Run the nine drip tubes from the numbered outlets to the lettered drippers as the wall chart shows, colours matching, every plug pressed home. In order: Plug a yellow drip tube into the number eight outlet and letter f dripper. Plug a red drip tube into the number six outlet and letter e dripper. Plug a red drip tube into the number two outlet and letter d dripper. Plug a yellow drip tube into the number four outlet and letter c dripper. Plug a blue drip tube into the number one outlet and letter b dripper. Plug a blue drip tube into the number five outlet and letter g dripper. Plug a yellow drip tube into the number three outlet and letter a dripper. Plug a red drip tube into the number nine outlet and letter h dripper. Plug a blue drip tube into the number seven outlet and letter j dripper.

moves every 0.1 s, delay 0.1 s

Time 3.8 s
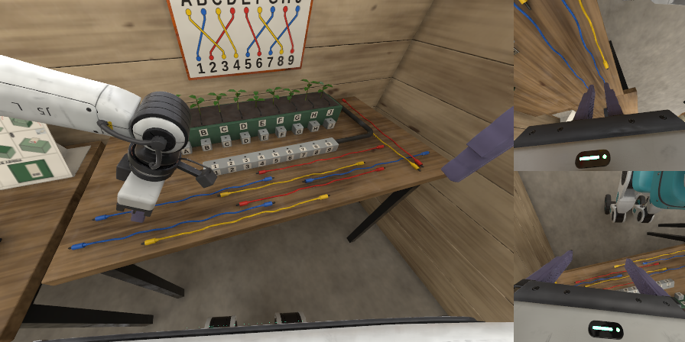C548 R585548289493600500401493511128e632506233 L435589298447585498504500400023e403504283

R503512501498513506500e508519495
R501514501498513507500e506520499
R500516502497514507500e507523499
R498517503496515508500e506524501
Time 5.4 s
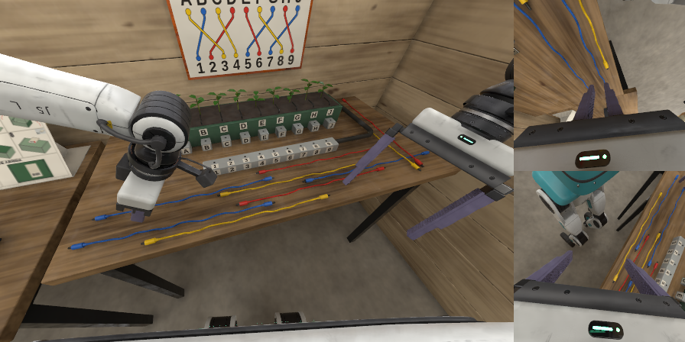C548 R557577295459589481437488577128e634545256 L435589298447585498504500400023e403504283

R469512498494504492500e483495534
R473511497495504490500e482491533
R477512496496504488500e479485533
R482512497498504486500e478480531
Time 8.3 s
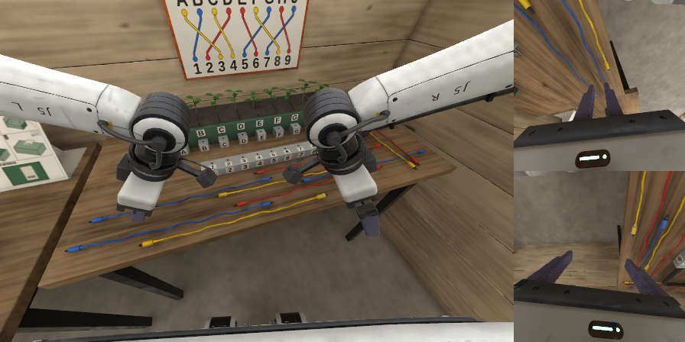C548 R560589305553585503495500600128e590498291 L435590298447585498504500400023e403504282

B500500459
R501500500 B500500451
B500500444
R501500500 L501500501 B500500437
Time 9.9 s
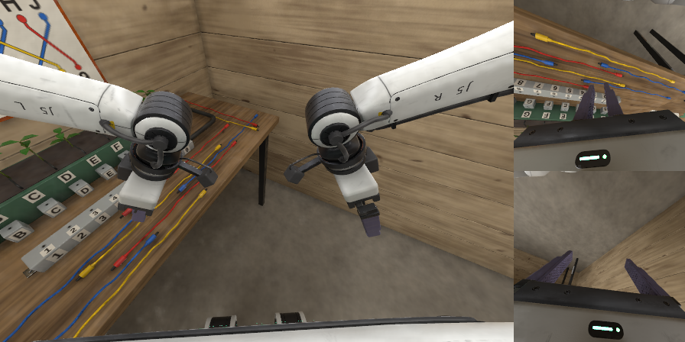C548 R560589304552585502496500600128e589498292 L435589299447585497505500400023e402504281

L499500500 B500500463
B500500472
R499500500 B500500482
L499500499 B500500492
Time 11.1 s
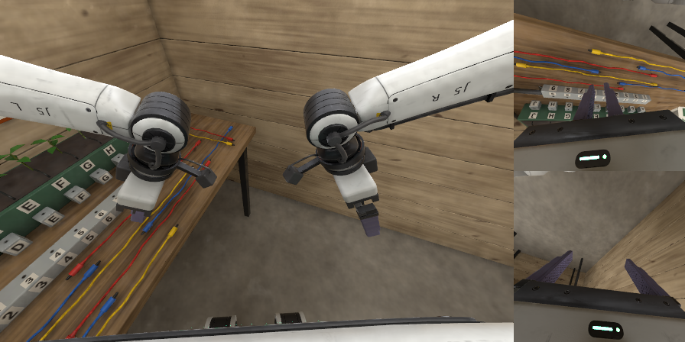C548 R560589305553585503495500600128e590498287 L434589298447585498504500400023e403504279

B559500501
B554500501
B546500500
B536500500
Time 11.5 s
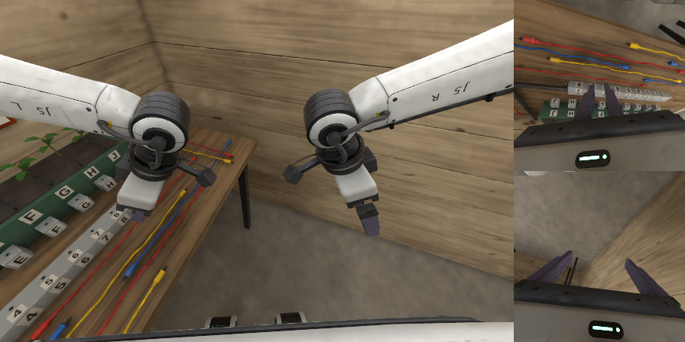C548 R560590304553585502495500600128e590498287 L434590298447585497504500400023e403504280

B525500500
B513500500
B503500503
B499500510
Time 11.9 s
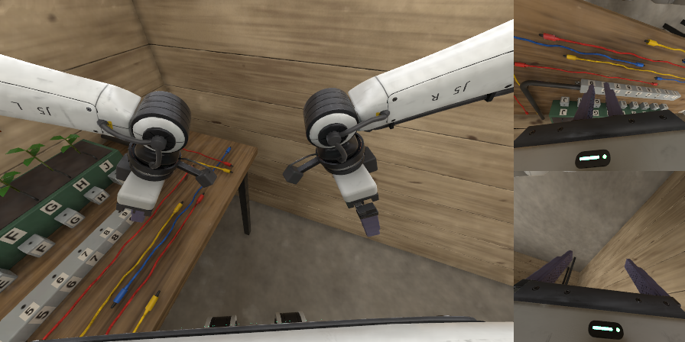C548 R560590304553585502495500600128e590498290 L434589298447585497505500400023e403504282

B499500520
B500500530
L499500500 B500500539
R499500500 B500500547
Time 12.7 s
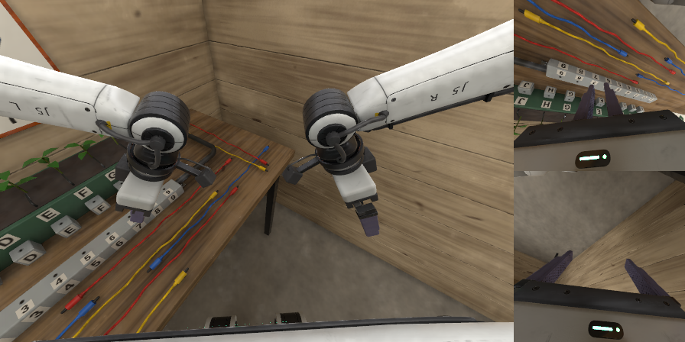C548 R560590305553585503495500600128e592498288 L434589298447585497505500400023e404504285

B500500575
B500500577
R499500500 B500500578
B500500577
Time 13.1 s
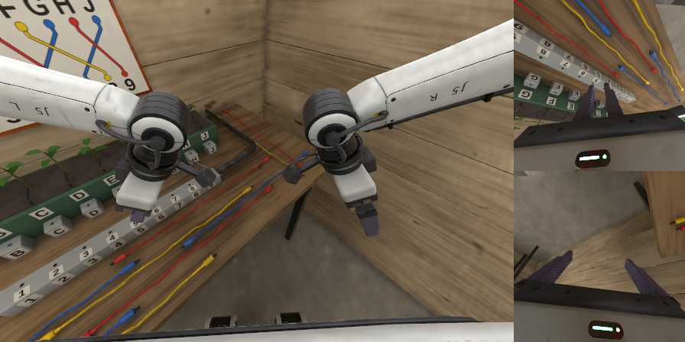C548 R560590305553585503495500600128e592498287 L434589298447585497505500400023e405504285

B500500576
B500500573
B500500569
B500500564
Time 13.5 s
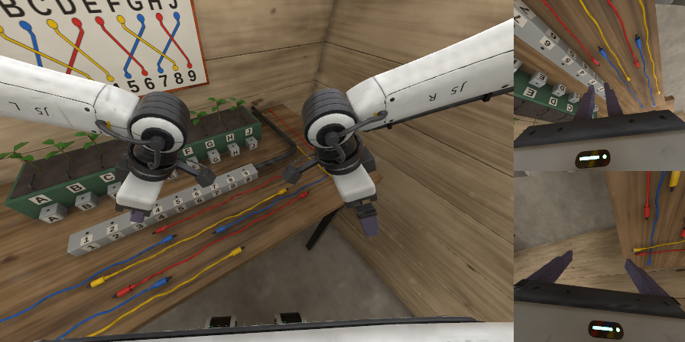C548 R560589305553585503495500600128e592498288 L434589298447585497505500400023e404504285

R501500500 B500500558
B500500550
B500500542
B500500533
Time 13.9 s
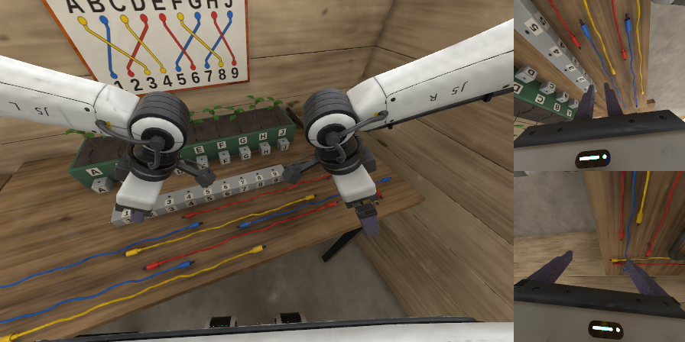C548 R560589305553585503495500600128e591498289 L434589298447585497505500400023e404504284

B500500524
R501500500 L501500501 B500500515
hold
hold
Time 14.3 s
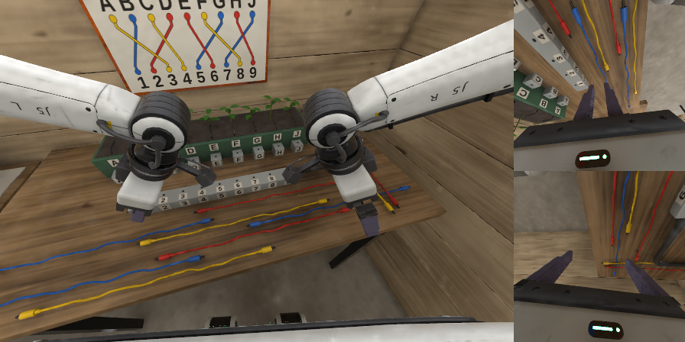C548 R560589305553585503495500600128e590498290 L434589298447585497505500400023e403504283

hold
hold
R499500501500499500460
R496498508500496501460 L497501496500496501500
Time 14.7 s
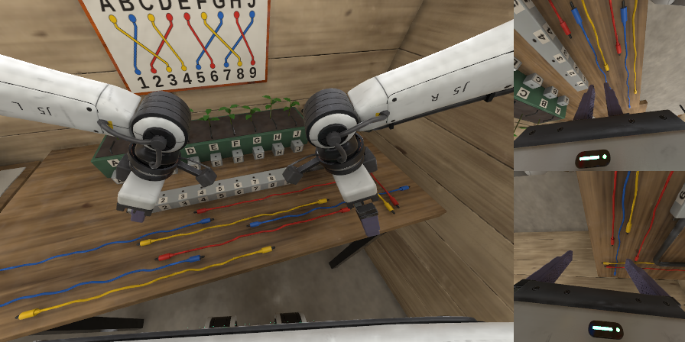C548 R560589305553585503495500600128e590498290 L434589298447585497505500400023e403504283

R491497517500492501460 L494504492500492502500
R485504527500491501500 L491511488500491502500
R482514533500491502460 L489519486499491502500
R485526530500492502460 L490527488499493502500
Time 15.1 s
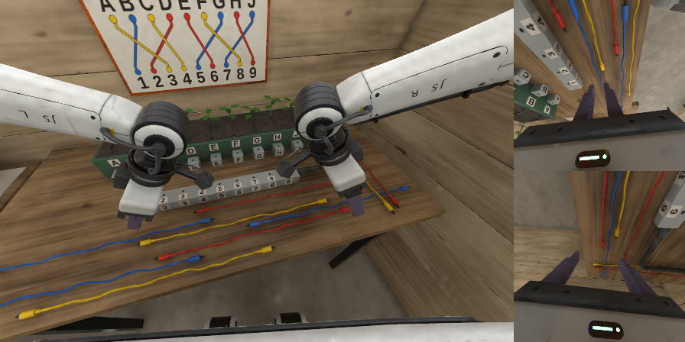C548 R555590314551586508484500599085e587499292 L431593294445583491517500401023e402505283

R489535522500494501460 L494530492500495501500
R493534513500495501466 L497525495500496501500
R496526507e492511507 L498519497500497501500
R499514503501498501500 L499511498
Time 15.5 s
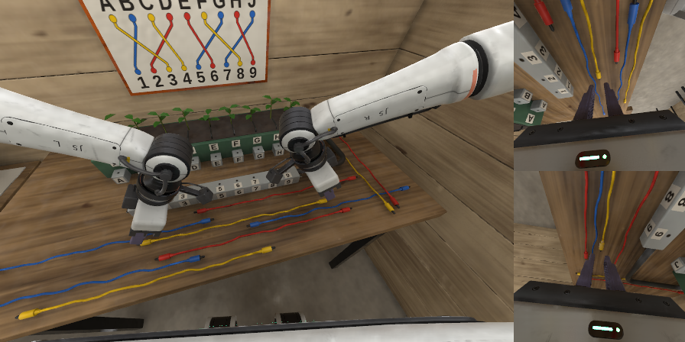C548 R551604322549586512475501597023e582508298 L429605291444582486524500403023e402512286

R499505501
hold
hold
R500500500
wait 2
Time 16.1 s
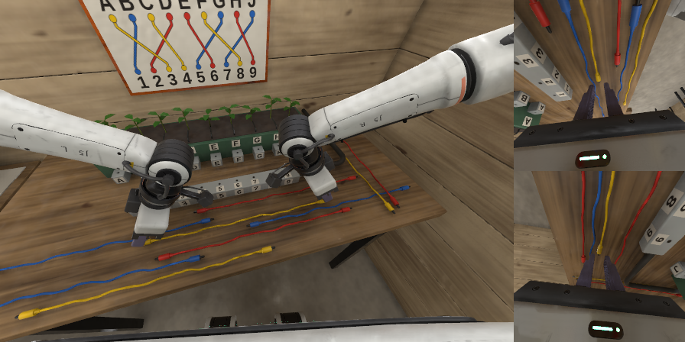C548 R550606323548587513474500597023e580509299 L428606291444582486525500403023e402514287

R500510499500501500500 L501510501500499499500
R500519499 L502520501
R500521500499501500500 L501521501500499500500e507509507
R501518500 L500517500
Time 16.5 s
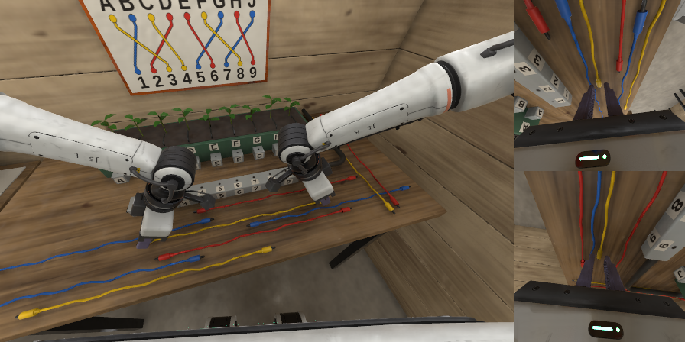C548 R550612322548587512475500597023e579511300 L429612291445582485526499403023e403516288

R501510500500500500500 L501510500
R500504500
R500505500500500500477 L500505500499500499477
hold
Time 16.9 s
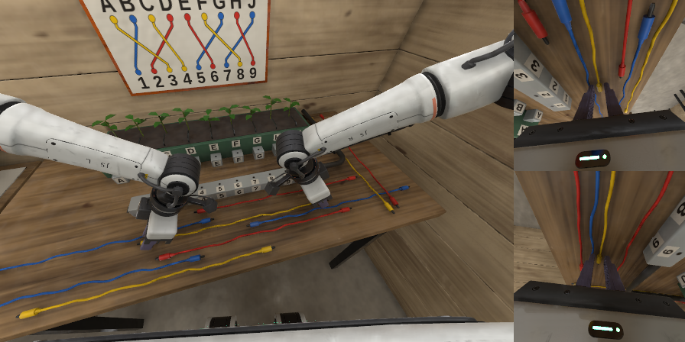C548 R550615323549586512476500597023e578514302 L429614291444582486526501404023e405518290

hold
hold
hold
hold
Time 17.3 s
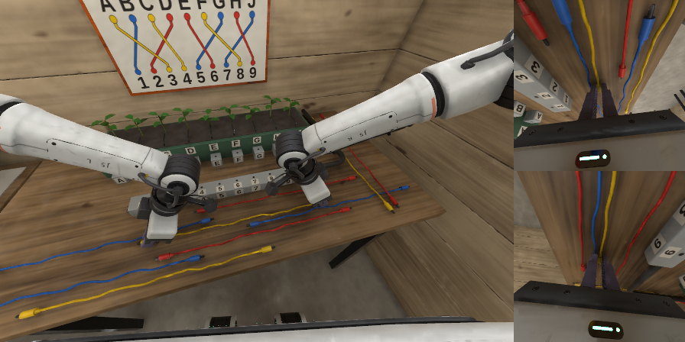C548 R551614322549586511476501597012e578514302 L429615292444582485526501403011e405518290

hold
hold
R498492503502501504500 L501490500501499497500
R496479503502502508500 L503477502503498493500
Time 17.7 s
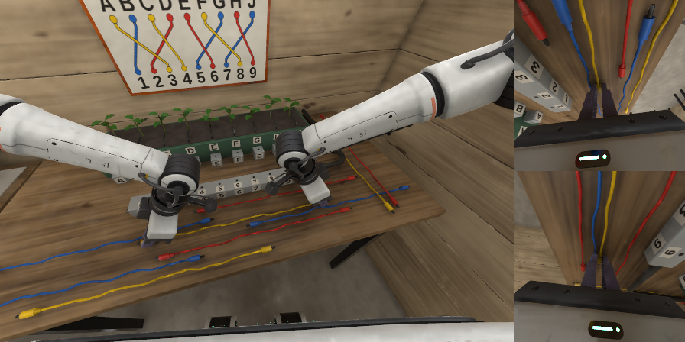C548 R551614322549586511476501597012e578514302 L429614291445582485526500404011e405518290

R493470501503505512500 L509468508506497489500
R488468501503507515500 L515466513508496487500
R483467503503507517500 L521465520508495486500
R479465505503507517500 L526464525508495486500
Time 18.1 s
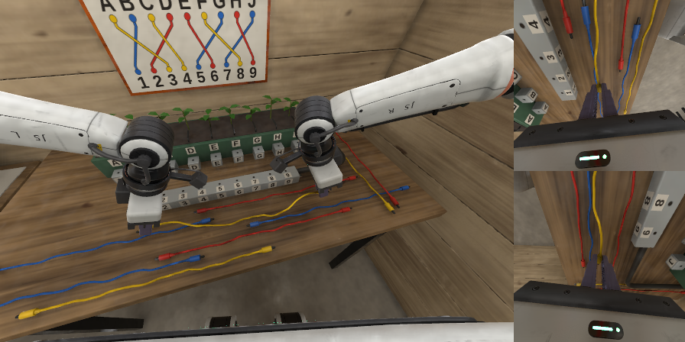C548 R546601323531594513485492598012e589508296 L434600296461592492532505405011e395511281

R477465506503507516500e517489485 L529463528508496486500e496485489
R477466507503507516500e516490486 L530464530508496486500
R477467508503507517500 L531466533508495486500
R477470509503507517500 L531469536508496486500
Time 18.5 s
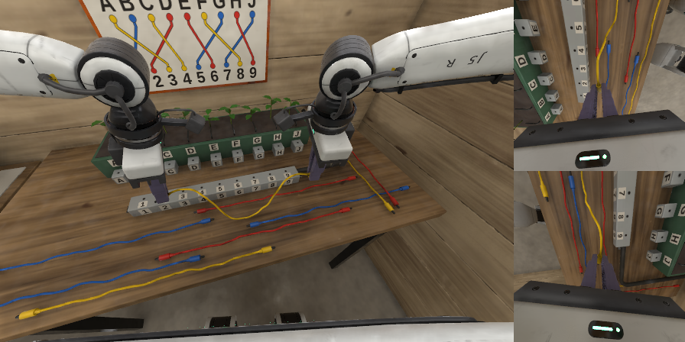C548 R536585326508599515498485599012e598503289 L447584309482598501540509409011e393505275

R478475510503507517500 L530475537509496485500
R479479511503507517500 L529480537509495485500
R480485511503507517500 L527485538509495485500
R482491512504507517500 L526491539510496485500
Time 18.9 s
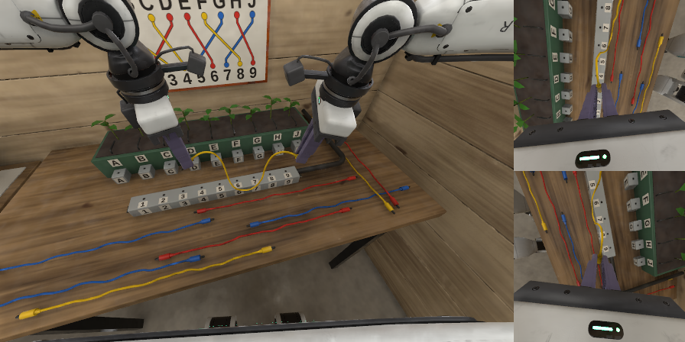C548 R527575330484597520514482597012e604504285 L460573325504599513548510413011e394504276

R484497512504507517500 L524498539510496485500
R485502512503507517500 L522503538509496485500e498511504
R486508512503507518500 L520510537509496485500
R487513511503507518500e515518494 L518515537509496485500
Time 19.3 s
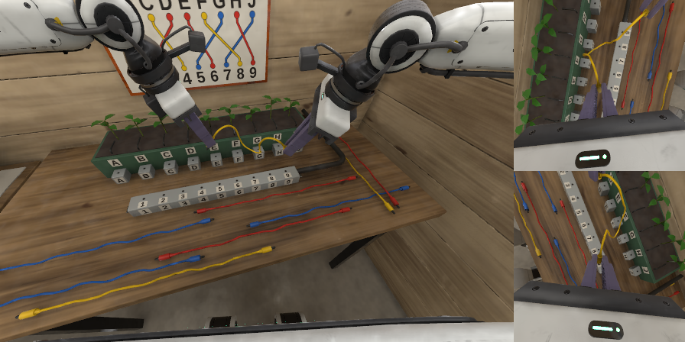C548 R519574336463589528529483594012e610509283 L471572342524593528556510418011e394508279

R489518510504507517500 L516519535509496485500
R490521510504508517500 L514523533510495485500
R491523509503508517500 L513526530510495485500
R491525508503507517500 L511527528509496484500
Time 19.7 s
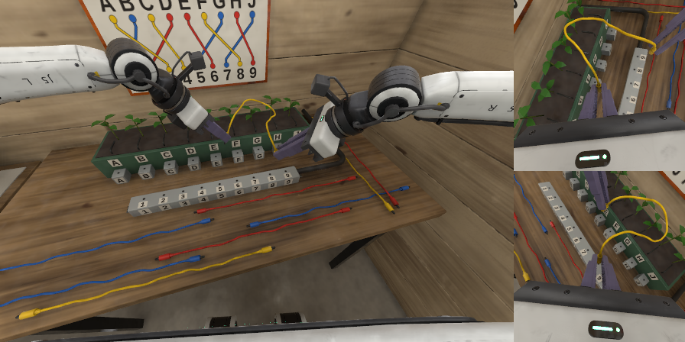C548 R514582340445574537544488589012e617518281 L478581358541581542564507423011e392518281

R492526506504507517500 L509528524509496484500
R494524505504507517500 L507527520509496485500
R495520503503506515500 L505523513508496488500
R497517502502504511500 L504520508506497491500
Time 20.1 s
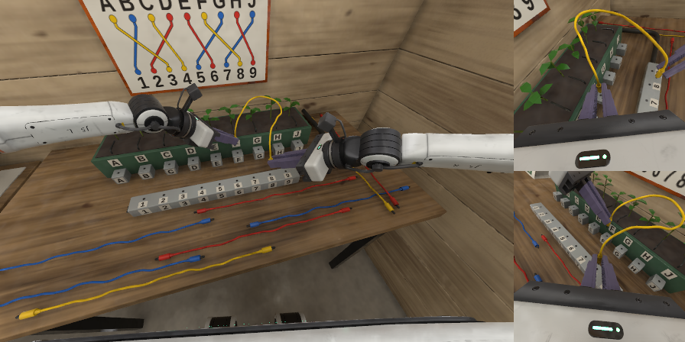C548 R511593343432557547555497583012e621533279 L481593368555564554569502428011e390531282

R499510501501503506500 L502513503503499494500
R500504501 L500505501
hold
hold
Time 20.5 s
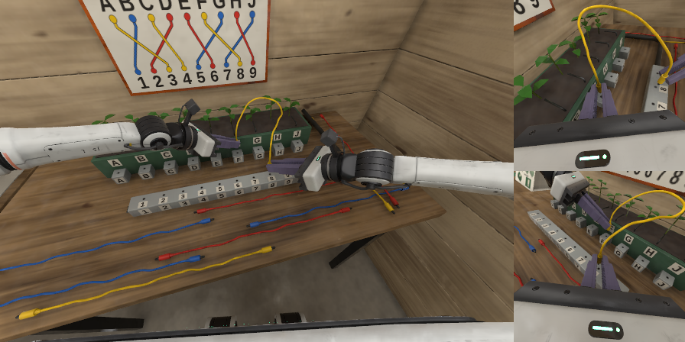C548 R511597343430550550558500581012e623543277 L482597370558557558571500429011e389538282

hold
hold
R502506501 L500506499
R503512502 L500511499
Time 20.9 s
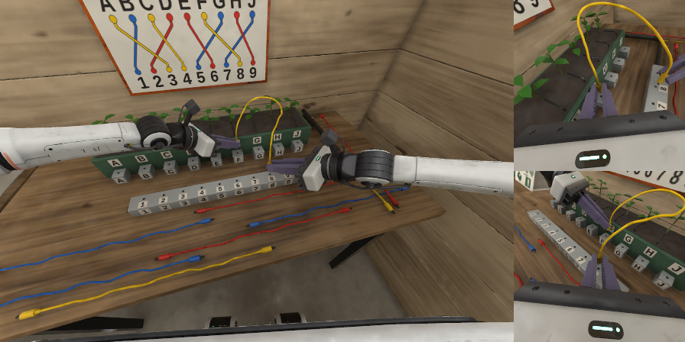C548 R511597343430551550558500581012e623543277 L482597370558557558571500429011e390538282

R502513501 L500512499e501503501
R500511500 L500511500
R501513499 L500512499
R502516499500500500500 L499515498
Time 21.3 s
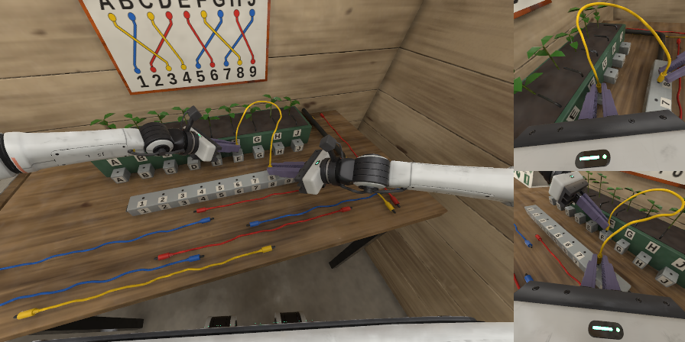C548 R511601344430550550558500581012e622546277 L482601370558557558571500429011e390539282

R503519498 L498519497
R503522498 L497521497
R502520499 L498521498
R501517500 L499516499
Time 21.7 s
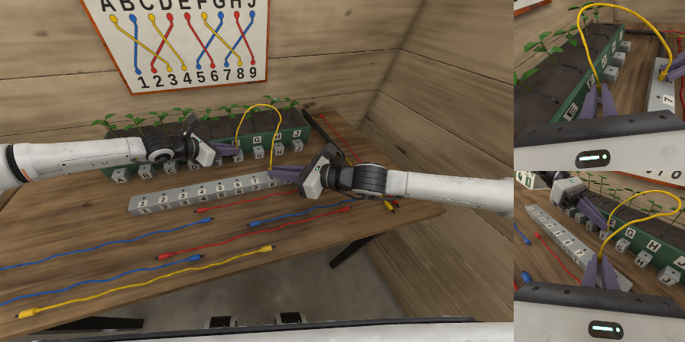C548 R511604344428546551558499582012e623550275 L482604370560554560570501429011e389543282

R500512500 L500511499
R500508501 L500506500
R500507501 L500505499
hold
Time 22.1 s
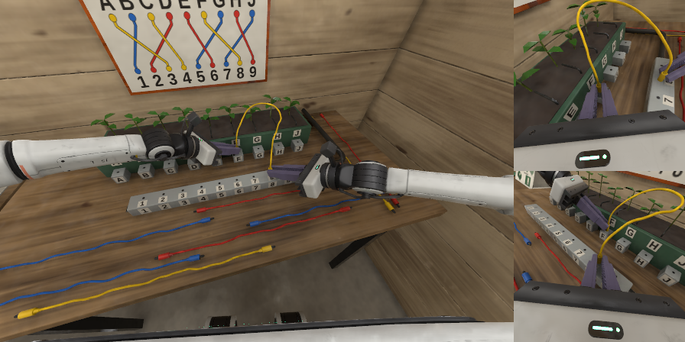C548 R511603344429549551558500582012e623549276 L482603370559556558570500429011e390541282

hold
hold
hold
hold
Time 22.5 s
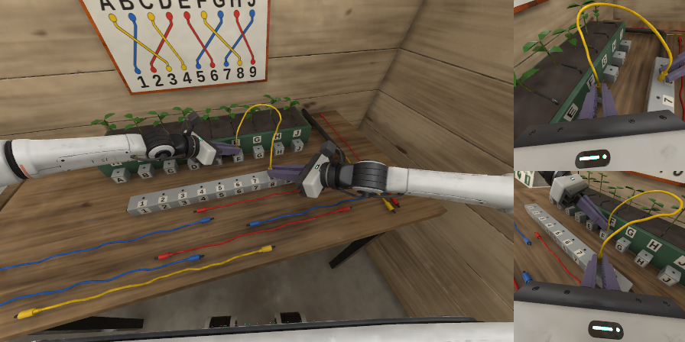C548 R511604344429549551558500582012e623549276 L482603370559556558571500429011e390541282

hold
hold
R500507501498500499512 L500505500499500501512
hold
hold
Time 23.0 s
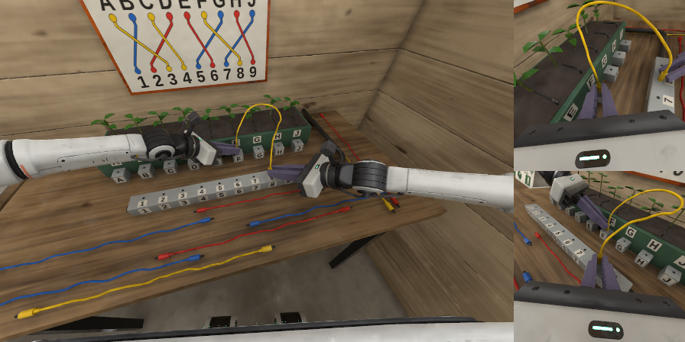C548 R511604344429549550558500582012e623549276 L482604370558556559571500429013e390542283

R499504501 L500503501
R503499498 L496498498
R512492492500500499500 L489489491
R519483487500499496500 L484480484498501503500
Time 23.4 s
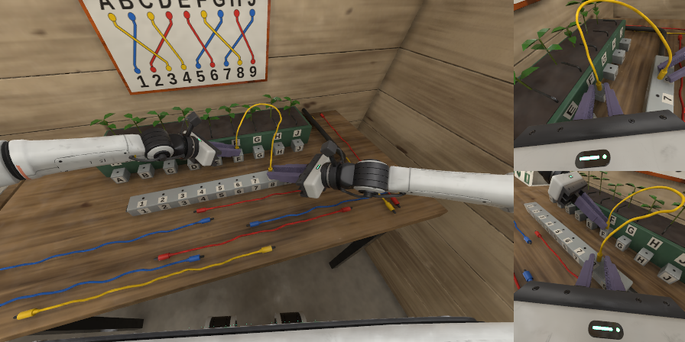C548 R513604342429550550558500582024e623548275 L481603368558557558571500429023e389541281

R522477484499496490500e512467485 L482477481495502508500e490465489
R523478485497494486500 L483479480493503512500e494464492
R522480485496493484500 L484481478492504514500
R521481486497492484500 L485483475491505515500
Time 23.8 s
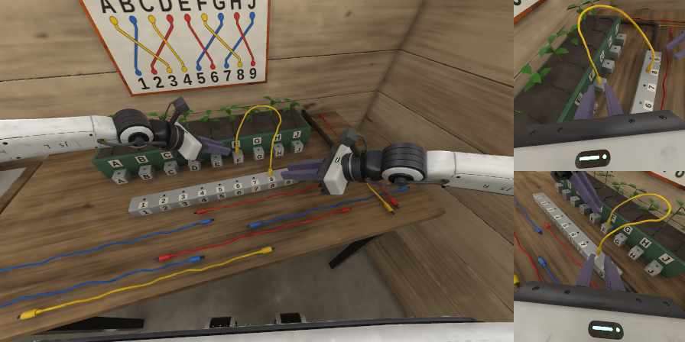C548 R523596336435562545552493585024e628537269 L473595360552568552568504427023e384531277

R520481486497492483500 L485483474491505515500
R520482487496492483500 L486485473491505515500
R520483488496492483500 L485487471491504515500
R520485489497492483500 L486488469491504515500
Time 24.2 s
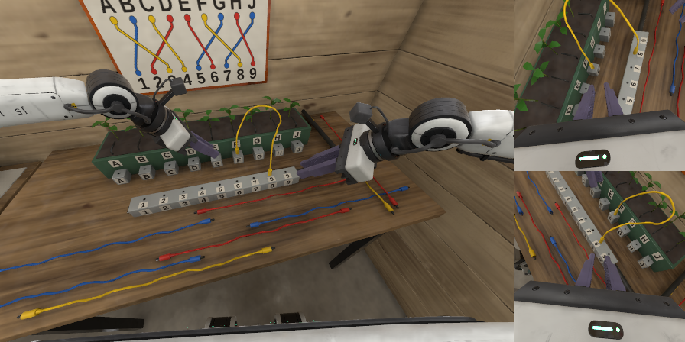C548 R532588330448578535540486591024e629529266 L466588348538584539561509421023e384521274

R520486489497493483500 L486489468491504514500e506479497
R520488490497493483500e492484507 L487491467491504514500
R520490491497493483500e490481508 L486492466491505515500
R519493491497493483500 L487494464491505515500
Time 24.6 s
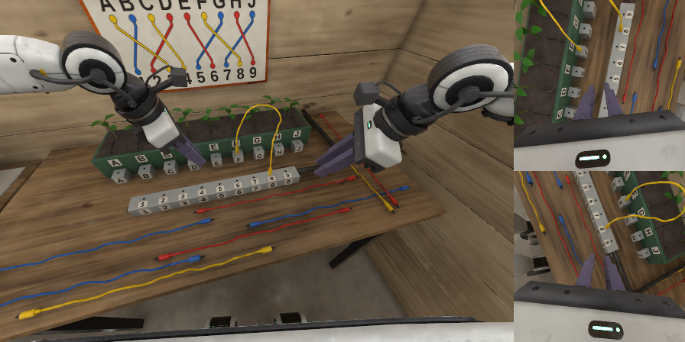C548 R541581326467590526525481595024e627522267 L460583334521594526554511417023e386512272

R519496491497493483500 L487497463491504515500
R519499492496493483500 L487500463491504515500
R519503493496493483500 L487502462491504515500
R518507493497492484500 L488505462491504515500
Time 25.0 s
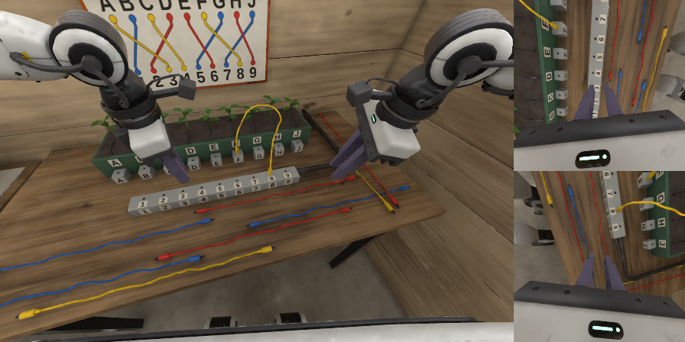C548 R550580322488597519509482598024e623515271 L455582317500599512546511412023e389506272

R518511493497493484500 L488509463491504515500e515489507
R517515493497493483500 L489513464491504515500e517490509
R516519493498493483500 L489517465491504514500e518495512
R515523493498493484500 L490520466492504514500
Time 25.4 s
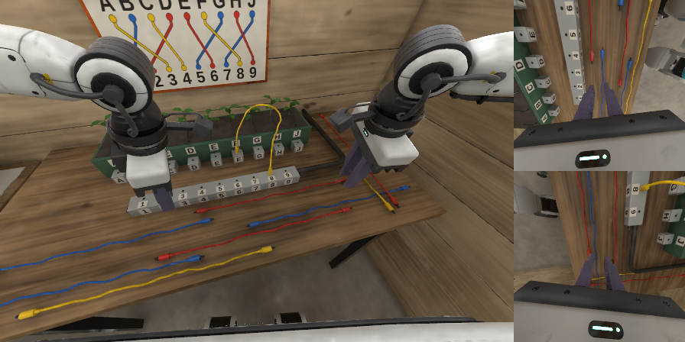C548 R557585319511598515494486599024e618512276 L450586301478598500538509408023e395501275

R514526494497493484500 L491523468492504514500
R512528495497493484500e477499522 L492526472491504514500
R510529496497493484500 L492528477491504514500
R508527497497493485500 L494527482493504512500
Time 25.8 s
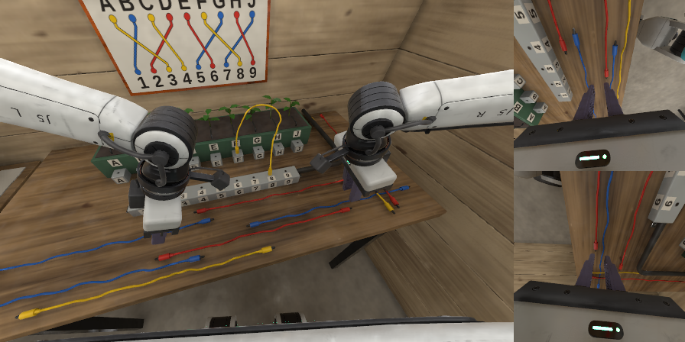C548 R563597316534593513480493598024e610512284 L445597287457590490531504405023e406503284

R506524498498495488500 L497524487494503510500
R503517499499497492500 L498517492496502507500
R501509499 L499508496498501503500
L500503499
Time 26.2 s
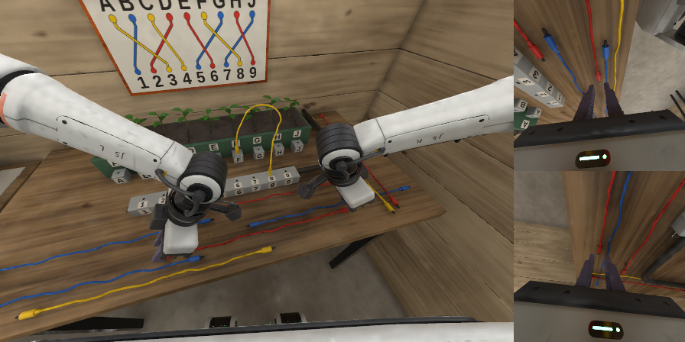C548 R566606315548587513473500596024e600515293 L444606282444582485526500404023e418510292

hold
R500500500500499500500
hold
R500500500500500500500
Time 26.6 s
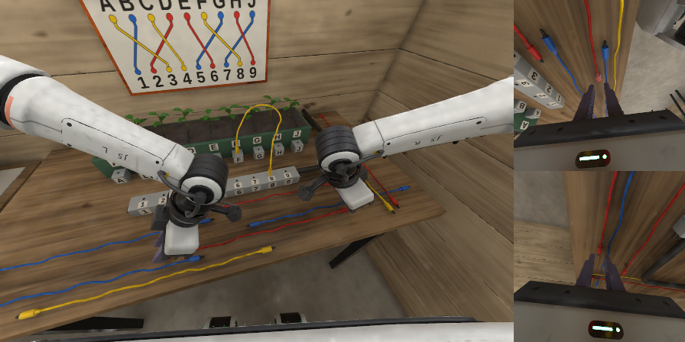C548 R566607315548587514473500596024e600515293 L444606282445582485526500404023e418510293

hold
hold
R499508499500501500500 L501509500
R498517498 L501518500
R499520499 L501521500
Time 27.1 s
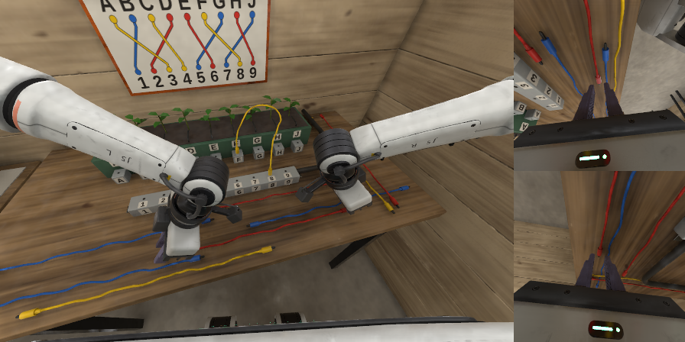C548 R565609315548587513474500596024e599516294 L444609282445582485526500404023e419511294

R499517500 L500518500
R500509500 L500510500
R500503500
R500503500499500500476 L500504501500500499477
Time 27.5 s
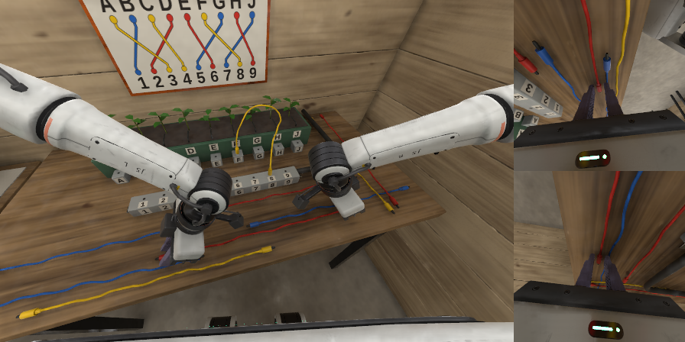C548 R565614315548587514474499596024e597520296 L444615282444582485526500404023e421516296

hold
L500503500
hold
hold
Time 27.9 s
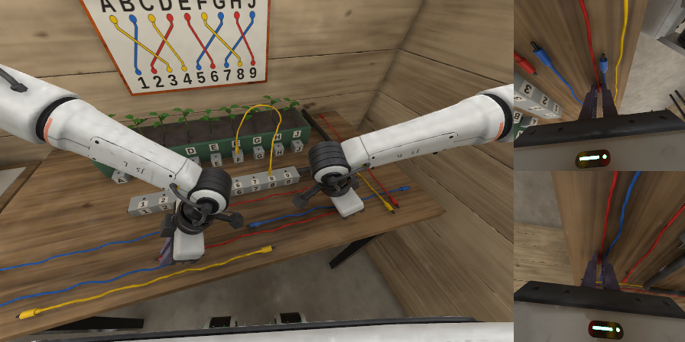C548 R565614316548586514474499596011e597520296 L444614282445582484526499404012e420516296

L499503503501500500500
hold
hold
hold
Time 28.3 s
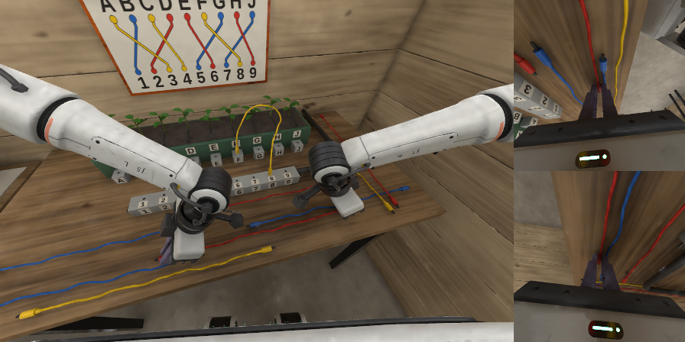C548 R565614316548586514474499596011e597520296 L444614282444582484527499404012e420516296

hold
hold
hold
hold
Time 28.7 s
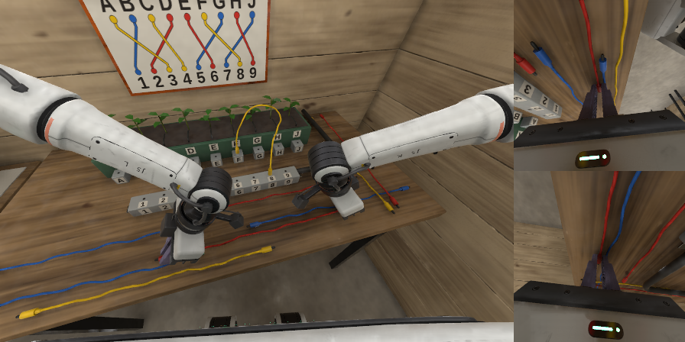C548 R565614316548586514474499596011e597520296 L444614282444582484527499404012e421516296

hold
R499486498499501503500 L500487503503500498500
R497469498499503506500 L501470504505499495500e482473485
R492456498501504510500e521477478 L504457503506497491500e471466477
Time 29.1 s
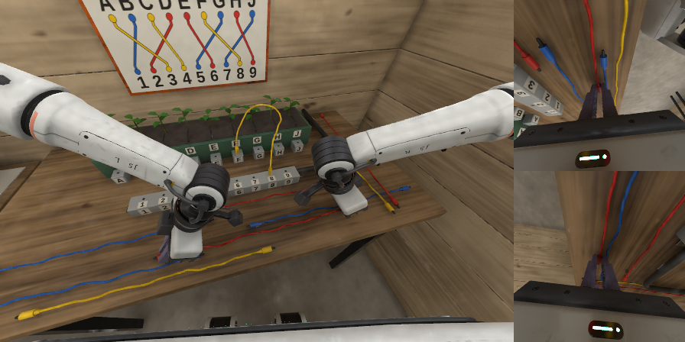C548 R564610315546588513475499597011e599518294 L445610282447583486527501404011e419514294

R486451497501505513500e522477476 L507452504506496488500e465468471
R478451499501505515500e517481479 L510453509506496487500e467474469
R473454500501505515500e510485484 L512455514507496488500
R469456501501505514500e503486490 L513456519507496488500
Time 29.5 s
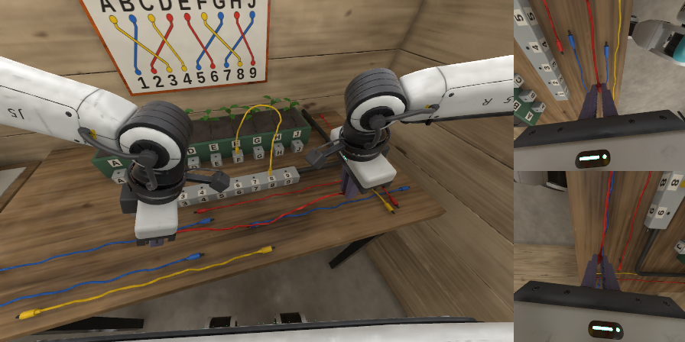C548 R555586314525596512484492598011e609508283 L449587287466594494534506406011e402498279

R466457503501505514500e498487494 L513457523507496488500
R462460505501505514500e494487497 L513459528507497488500
R459462507501505515500 L513461532507497488500
R457465509501506515500 L513464537507496487500
